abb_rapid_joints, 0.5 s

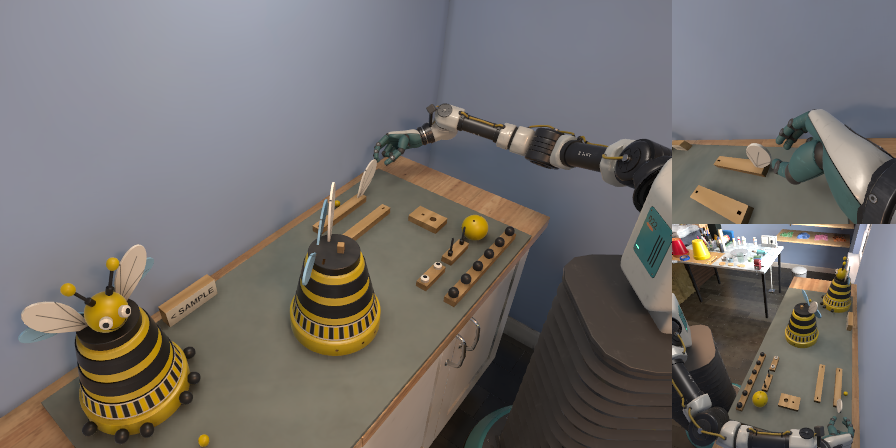R joints 25 63 56 109 -47 12, 538 -614 113, 56 68 -47, 77 -64 0, 22, tips 15 28 124, 24 65 125, 6 65 125, -10 40 66, -22 39 60. Torso joints 343. Base. Camera 640 701 928, 3 -77 -63, -100 -3 -1
MoveAbsJ [24.8,62.9,56.4,109.5,-47.1,12.0], vmax, fine, tool0;
g_MoveTo 21.8;
Set_thumb [14.8,28.4,124.3];
Set_index [24.2,65.2,125.3];
Set_middle [6.1,65.3,125.3];
Set_ring [-9.8,40.3,65.9];
Set_little [-21.6,39.0,59.8];
Set_torso [342.7];
Set_base [0.0,0.0,0.0];

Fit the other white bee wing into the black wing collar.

MoveAbsJ [25.4,58.4,59.3,102.9,-44.3,15.5], vmax, fine, tool0;
g_MoveTo 22.0;
Set_thumb [14.5,28.2,124.3];
Set_index [24.2,65.3,125.2];
Set_middle [6.0,65.3,125.3];
Set_ring [-9.8,40.3,65.7];
Set_little [-21.2,39.3,59.1];
Set_base [-0.1,-0.1,0.0];
